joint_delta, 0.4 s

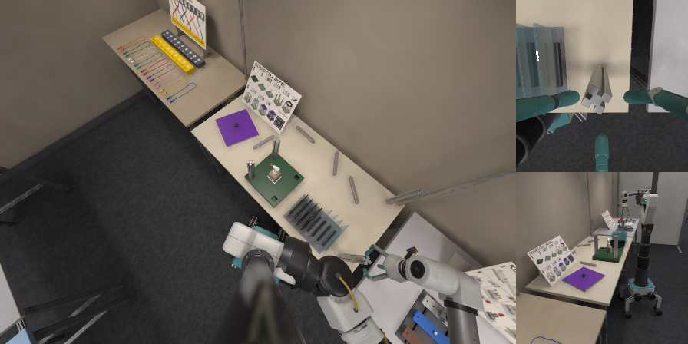R joints 76 132 -76 137 -82 85 -32, 143 -448 1130, 0 0 -100, -80 -60 0, 58, tips 0 -36 199, 30 17 200, -31 18 200. Torso joints 495. Base. Head 24 69. Camera 22 11 1995, 33 15 -93, 40 -92 0

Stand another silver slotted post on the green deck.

R493485483500482486514501t500500500i499500500m501500500 B500500500
